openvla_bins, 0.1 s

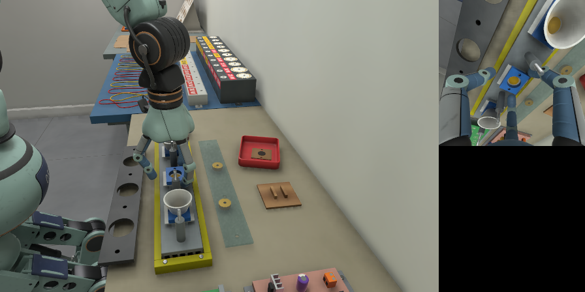R -95 51 599, -1 85 53, 98 -10 17, 64, tips 0 -40 146, 35 20 147, -35 20 147. Base. Camera 414, 1 -85 -52

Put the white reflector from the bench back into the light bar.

128 121 124 128 128 128 115 128 128 128 128 128 128 128 128 128 128 128 128
